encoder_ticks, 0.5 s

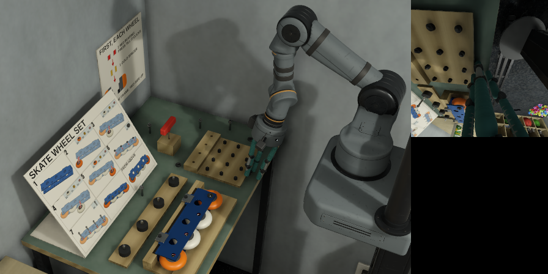R joints 89 -86 56 129 -37 -21 89, 383 -113 20, 16 20 -97, -68 -69 -25, 30. Torso joints 901. Base. Camera -27 1135 1304, 32 -68 -66, -90 -43 1
3062,1070,2684,3513,1624,1812,3057,30,901,0,0,2048

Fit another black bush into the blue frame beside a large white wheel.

3063,1069,2685,3512,1625,1812,3056,19,901,0,0,2048
